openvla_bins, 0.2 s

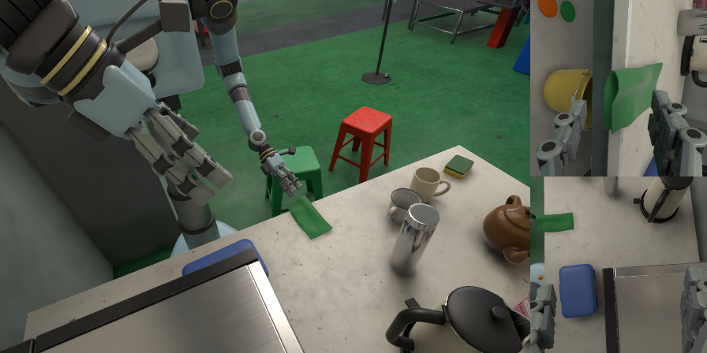R -74 -20 365, 57 50 66, 37 56 -74, 104. L 99 53 1045, 55 81 -21, 16 -35 -92, 59. Camera 768, -7 -74 -67

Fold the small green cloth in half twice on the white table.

128 128 128 128 128 128 254 127 131 133 118 132 123 145
